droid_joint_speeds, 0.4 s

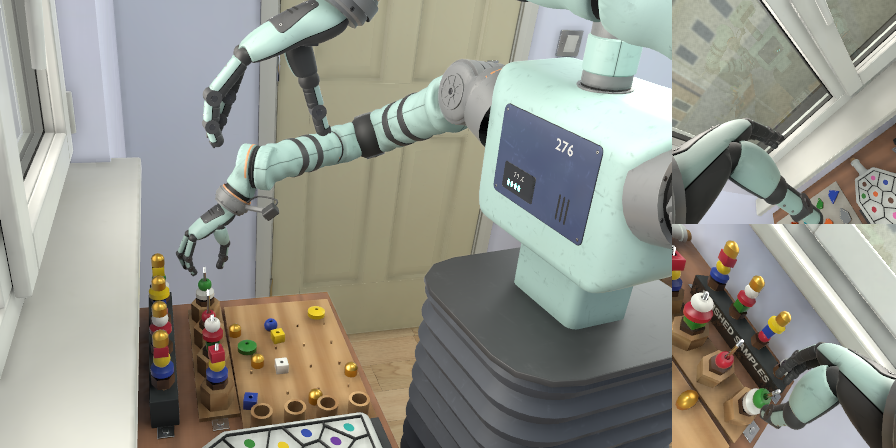R joints 11 60 -17 108 61 -68 47, 457 -367 123, 0 0 -100, 100 6 0, 36, tips 13 15 104, 20 63 105, 5 64 106. L joints 124 57 -83 100 122 -98 100, 482 82 530, 0 0 -100, -100 0 0, 81, tips 13 10 103, 18 -89 104, 3 -90 105. Torso joints 312. Base. Camera 637 590 705, -36 -82 -45, -93 37 8

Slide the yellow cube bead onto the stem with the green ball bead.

[-0.27, -0.09, -0.01, 0.57, -0.29, -0.30, 0.48, 0.56, 0.000, 0.000, 0.000, 0.000, 0.000, 0.000, 0.000, 0.000, 0.000, 0.00, 0.00, 0.00, 0.00, 0.00, 0.00, 0.00, 0.00, 0.000, 0.000, 0.000, 0.000, 0.000, 0.000, 0.000, 0.000, 0.000, -0.001, 0.000, 0.000, 0.000]
